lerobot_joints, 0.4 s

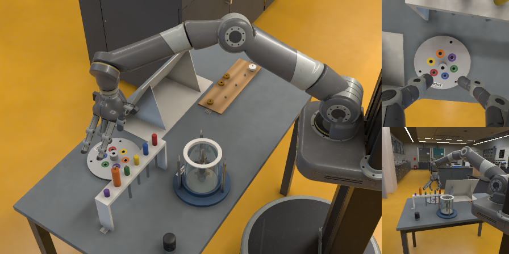R joints 7 57 29 59 -47 81 -79, 771 92 160, 1 4 -100, 29 96 4, 43, tips 0 -34 176, 30 124 157, 0 32 178, -30 125 157. Torso joints 750. Base. Camera 291 1197 1431, 13 -67 -73, -98 -19 0
{"j1.pos": 7.4, "j2.pos": 56.8, "j3.pos": 28.8, "j4.pos": 58.9, "j5.pos": -46.6, "j6.pos": 81.4, "j7.pos": -78.5, "grip.pos": 28, "thumb_x.pos": 0.0, "thumb_y.pos": -34.2, "thumb_z.pos": 175.8, "index_x.pos": 30.3, "index_y.pos": 124.4, "index_z.pos": 157.2, "middle_x.pos": 0.0, "middle_y.pos": 32.5, "middle_z.pos": 178.0, "ring_x.pos": -30.3, "ring_y.pos": 124.5, "ring_z.pos": 157.0, "t1.pos": 749.9, "forward.pos": 0.0, "left.pos": 0.0, "turn_left.pos": 0.0}

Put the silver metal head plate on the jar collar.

{"j1.pos": 6.7, "j2.pos": 64.6, "j3.pos": 27.4, "j4.pos": 55.6, "j5.pos": -46.2, "j6.pos": 75.1, "j7.pos": -77.2, "grip.pos": 29, "thumb_x.pos": 0.0, "thumb_y.pos": -35.0, "thumb_z.pos": 175.7, "index_x.pos": 30.3, "index_y.pos": 124.7, "index_z.pos": 156.9, "middle_x.pos": 0.0, "middle_y.pos": 32.9, "middle_z.pos": 177.9, "ring_x.pos": -30.3, "ring_y.pos": 124.8, "ring_z.pos": 156.7, "t1.pos": 750.0, "forward.pos": 0.0, "left.pos": 0.0, "turn_left.pos": 0.0}
